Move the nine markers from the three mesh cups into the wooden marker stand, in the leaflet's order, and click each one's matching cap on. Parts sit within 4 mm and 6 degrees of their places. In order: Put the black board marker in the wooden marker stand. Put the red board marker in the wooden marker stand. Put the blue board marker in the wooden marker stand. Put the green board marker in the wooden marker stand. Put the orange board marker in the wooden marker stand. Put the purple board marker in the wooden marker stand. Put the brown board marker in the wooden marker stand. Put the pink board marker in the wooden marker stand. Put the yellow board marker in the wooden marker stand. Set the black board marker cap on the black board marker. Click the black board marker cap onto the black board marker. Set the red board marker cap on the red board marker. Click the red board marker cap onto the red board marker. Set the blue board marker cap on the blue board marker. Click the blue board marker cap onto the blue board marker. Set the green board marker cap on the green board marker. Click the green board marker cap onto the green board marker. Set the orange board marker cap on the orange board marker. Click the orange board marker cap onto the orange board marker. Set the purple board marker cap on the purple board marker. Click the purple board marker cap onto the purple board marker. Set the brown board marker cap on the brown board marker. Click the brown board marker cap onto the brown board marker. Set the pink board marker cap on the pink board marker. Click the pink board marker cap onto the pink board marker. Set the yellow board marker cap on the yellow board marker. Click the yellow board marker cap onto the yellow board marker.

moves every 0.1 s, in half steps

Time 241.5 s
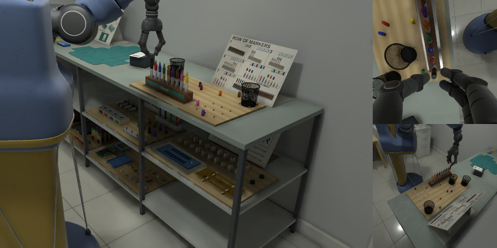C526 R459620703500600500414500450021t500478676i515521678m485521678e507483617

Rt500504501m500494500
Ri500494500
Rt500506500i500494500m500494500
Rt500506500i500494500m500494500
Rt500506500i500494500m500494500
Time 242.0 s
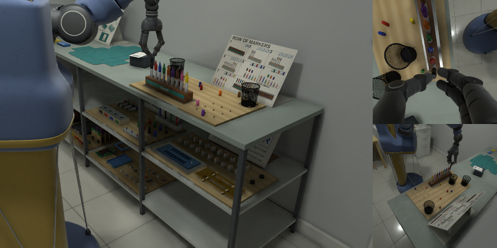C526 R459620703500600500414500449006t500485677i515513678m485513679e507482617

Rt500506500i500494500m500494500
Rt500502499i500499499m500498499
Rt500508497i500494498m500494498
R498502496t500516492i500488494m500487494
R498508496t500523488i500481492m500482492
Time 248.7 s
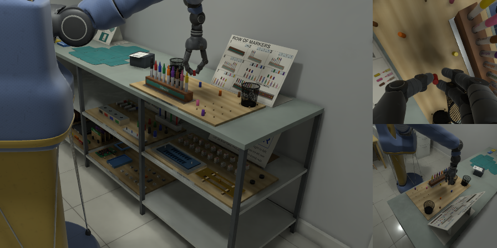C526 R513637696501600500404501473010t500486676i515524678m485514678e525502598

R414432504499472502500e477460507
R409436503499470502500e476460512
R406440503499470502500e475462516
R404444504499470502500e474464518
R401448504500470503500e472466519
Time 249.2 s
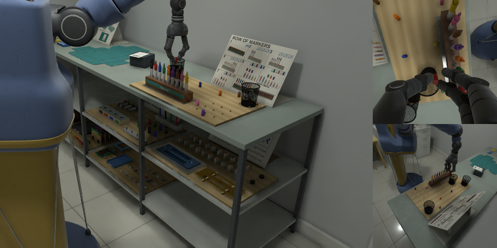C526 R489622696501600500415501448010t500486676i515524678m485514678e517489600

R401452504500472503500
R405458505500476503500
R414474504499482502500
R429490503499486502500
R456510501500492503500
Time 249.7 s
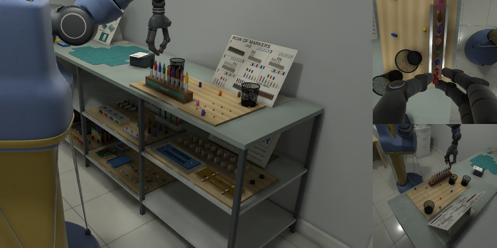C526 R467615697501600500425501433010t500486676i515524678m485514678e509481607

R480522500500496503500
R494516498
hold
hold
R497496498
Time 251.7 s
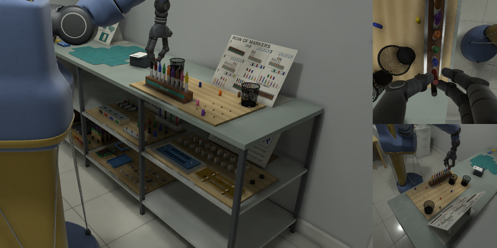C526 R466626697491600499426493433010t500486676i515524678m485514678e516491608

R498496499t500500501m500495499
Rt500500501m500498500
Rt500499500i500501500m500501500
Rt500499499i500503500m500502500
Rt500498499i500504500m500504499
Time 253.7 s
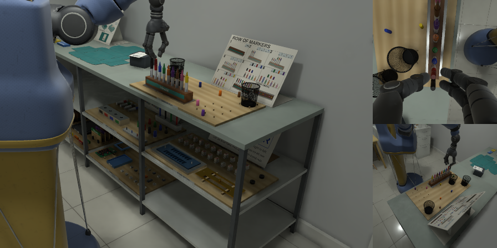C526 R465620697500600500426500433021t500478676i515521678m485521678e511483609

hold
Rt500504500i500495500m500495500
Rt500506500i500495500m500494500
Rt500506500i500495500m500495500
Rt500505500i500495500m500494500
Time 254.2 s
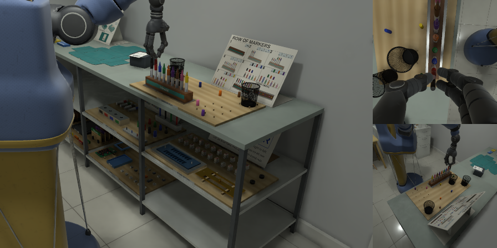C526 R465620697500600500426500433005t500486677i515513678m485513678e511483609

Rt500506500i500494500m500494500
Rt500506500i500494500m500494500
R498500499t500503499i500497499m500497499
R498504499t500511495i500491496m500491496
R498508499t500515493i500488495m500488495
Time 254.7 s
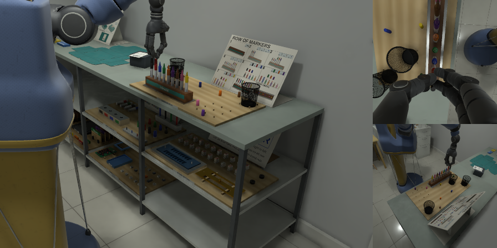C526 R465621697500600500426500433000t500493675i515506677m485506677e511484610

R498512499t500524487i500481491m500481491
R498514499t500517491i500486494m500486494
R498518496t500512494i500490496m500489496
R498520496t500516491i500487494m500487494
R498520496t500517490i500486493m500485493
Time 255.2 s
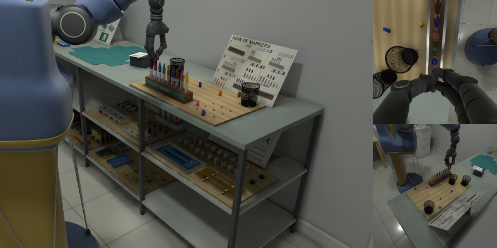C526 R465622697500600501426500433000t500496674i515505677m485504677e512485611

R500522497t500518490i500485493
Rt500520489i500484492m500483492
hold
hold
R499500494t500516491i500487493m500487494
R502482494t500502497i500500497m500500498
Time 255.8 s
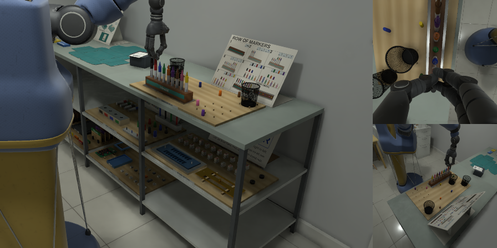C526 R465623697500600501426501433000t500496674i515504677m485504676e512485611

R514464498498502499500t500485502i500514501m500514501
R532452502500506500500t500481503i500516502m500516502
R559464505500510500500t500481504i500517503m500517503e505494474
R584486509500512500500t500490501
R600504514498514499500t500496500
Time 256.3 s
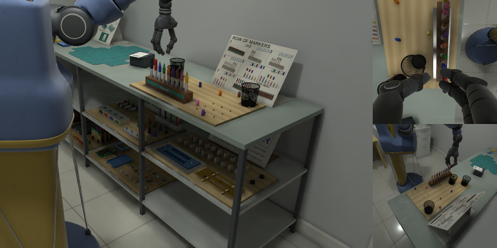C526 R478615699499600500422500438023t500476677i515522678m485521678e513483604

R606518514498518499500m500502500
R606524514500520497500
R603528514502520497500
R599536513502522497500
R595546511501522498500
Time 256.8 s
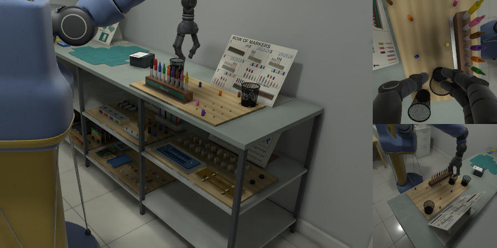C526 R506623704499600500412499452026t500475677i515524678m485523678e518491603

R588560510500520497500
R575572510500518497500
R554580506501514496500
R534578501502512497500
R516560499e517542518
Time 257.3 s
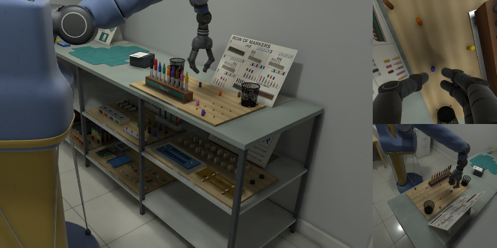C526 R524642707500600499406499466026t500475677i515524678m485523678e524505608

R504540498501504498500
R500518497
hold
R497498498
hold
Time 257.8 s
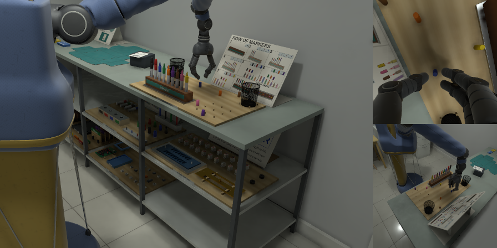C526 R525648707500600500405500468026t500475677i515524678m485523678e525507610

hold
hold
R500512497
R500526497
R500532497
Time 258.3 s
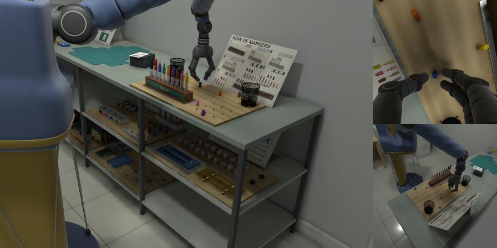C526 R525652707500600500405500468026t500475677i515524678m485523678e526509611

R500528497
R498524496
R497520498
R497510498
hold
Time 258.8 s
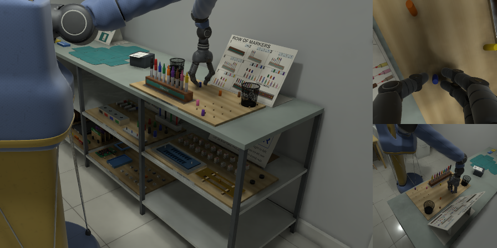C526 R525658706500600500405500468026t500475677i515524678m485523678e527513612

hold
hold
Rt500503502m500497501
hold
Rt500504501m500496501
Rt500507499m500495500
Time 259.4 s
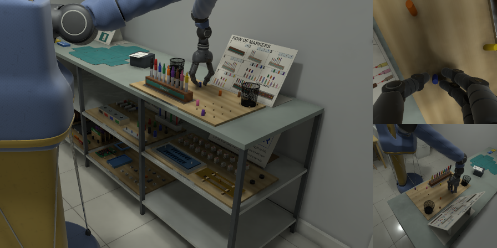C526 R525658706500600500405500468022t500478678i515524678m485521679e527513612

Rt500508499m500494499
Rt500506499m500494499
Rm500494498
Rt500502499m500494498
Rt500503499m500493498
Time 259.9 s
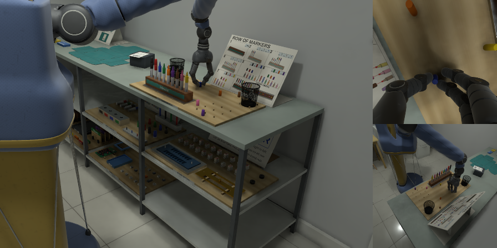C526 R525658706500600500405500468012t500485677i515524678m485514678e527513612

Rt500504498m500493498
Rt500505498
Rm500492497
R498494499t500506498
R497480498
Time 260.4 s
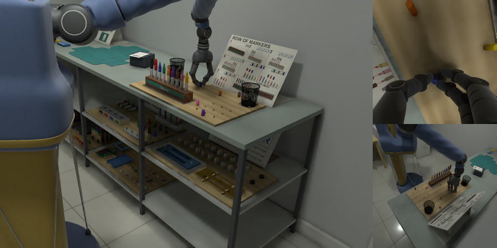C526 R525658706500600500405500468010t500486677i515524678m485513678e527513612

R494462498
R486442495500496500500
R475430490500492500500
R457422487500488500500
R439420483500486500500
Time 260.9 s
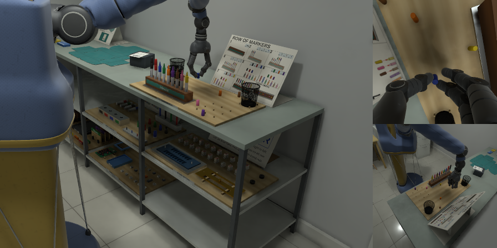C526 R520643705500600500407500463010t500486677i515524678m485513678e525505607

R426424481500482500500e477450484
R419430478499480502500
R414436477499480502500
R414440477499480502500
R412442477499478502500
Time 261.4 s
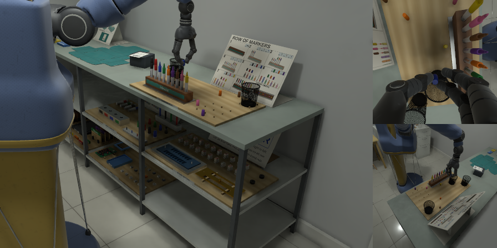C526 R499626699501600501415501447010t500486677i515524678m485513678e519491601

R410446476497480500500
R408450475497482500500
R410458476499484502500
R422474480500488503500
R438494482499492502500e493492509
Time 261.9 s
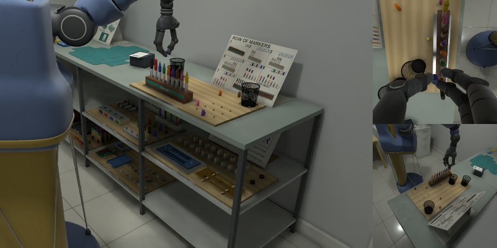C526 R477615693501600501424502435010t500486677i515524678m485513678e513483599

R461512488499494502500
R481522495
R492516497
hold
hold
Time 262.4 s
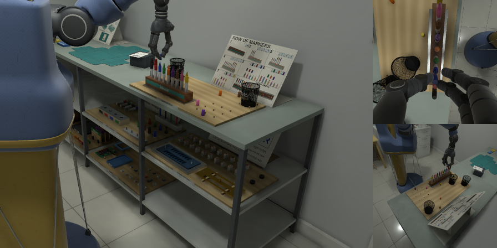C526 R472618691501600500426501433010t500486677i515524678m485513678e513483601

hold
hold
R498502499499500504500
R500508497498500506500
R501510496498500506500
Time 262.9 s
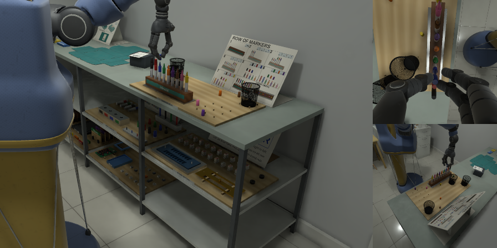C526 R472619691498600499426498433010t500486677i515524678m485513678e514485601

R498512496499500504500
R497512498
R497516498
R498518499
R500518497
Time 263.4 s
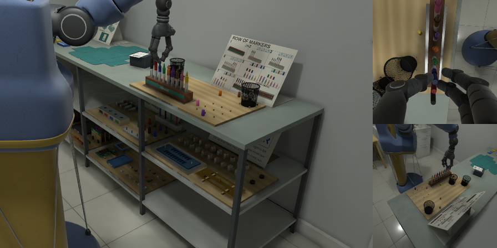C526 R472624691496600499426496433010t500486677i515524678m485513678e516488603

R500510497
hold
hold
hold
Rt500501500m500497499
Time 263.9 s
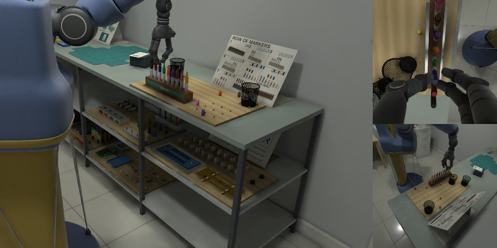C526 R472626691496600499426497433010t500486677i515524678m485513678e517489603

Rt500499500m500499500
Rt500499500i500502500m500502500
Rt500498500i500503500m500503500
Rt500497500i500505500m500504500
Rt500496500i500503500m500504500
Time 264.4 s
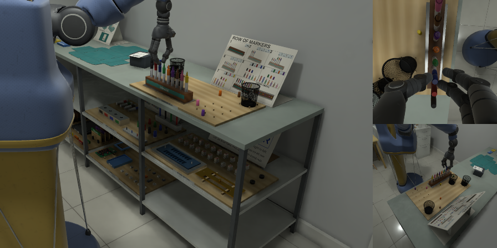C526 R472626691496600499426497433015t500484677i515526678m485516679e517489603

Rt500494500i500499500m500505500
Ri500496500
Ri500494500
Ri500495500
R497490498
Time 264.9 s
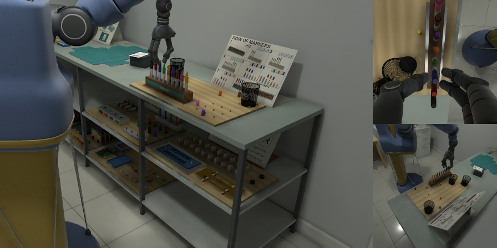C526 R472626691496600499426497433022t500477677i515523678m485521679e517489603

R497478498
R497470498501500498500
R494470495502500494500
R492478494502500491500
R494488495501500496500
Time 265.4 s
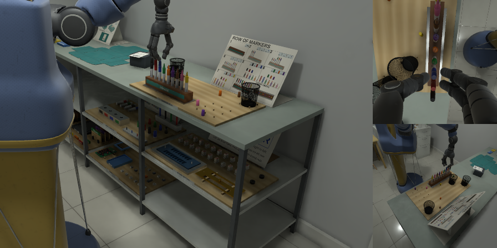C526 R471620690500600500426500433022t500477677i515521678m485521679e514485601

hold
hold
hold
Rt500506500i500494500m500494500
hold
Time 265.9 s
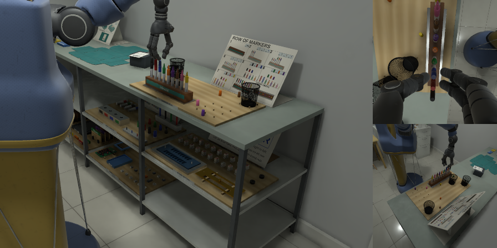C526 R471620690500600500426500433020t500478677i515520678m485520679e514485601

Rt500506500i500494500m500494500
Rt500506499i500494499m500494499
Rt500506500i500494500m500494500
Rt500506500i500495500m500494500
Rt500505500i500495500m500495500
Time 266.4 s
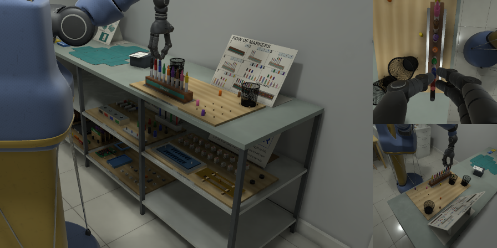C526 R471620690500600500426500433000t500488677i515511678m485511679e514485601

Rt500503499i500498499m500497499
R498500499t500511495i500491496m500491496
R498504499t500519490i500485493m500485493
R498510499t500523487i500482491m500481491
R497514498t500516491i500487494m500487494
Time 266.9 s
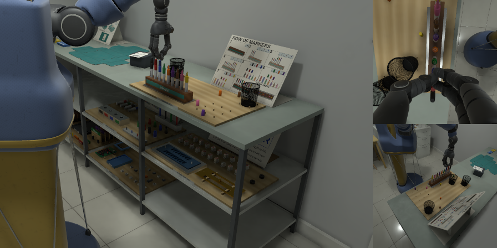C526 R471621690500600500426500433000t500496674i515505676m485505676e515486602

R497514498t500510495i500492497m500492497
R498516496
R500520497t500518490i500485493m500485493
R500520497t500519489i500484492m500484492
R500522497
